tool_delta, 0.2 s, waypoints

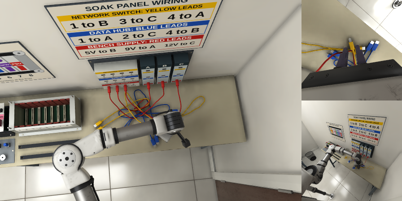R 82 1137 160, 1 100 1, -61 1 -80, 23. Base. Camera 1189, 0 97 25, 100 0 0

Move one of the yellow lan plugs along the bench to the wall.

R498499513499500497500 B500500500
